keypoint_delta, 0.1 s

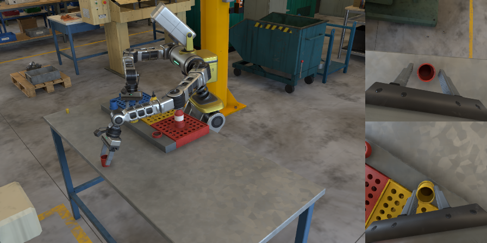R -308 814 1636, -3 97 -25, -100 0 10, 39. L -394 870 1278, -36 91 -22, -52 0 85, 64. Base. Camera 904, -2 47 88, 100 4 0

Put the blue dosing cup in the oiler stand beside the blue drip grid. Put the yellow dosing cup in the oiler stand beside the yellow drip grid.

R500501501494500501506500499 L500500500
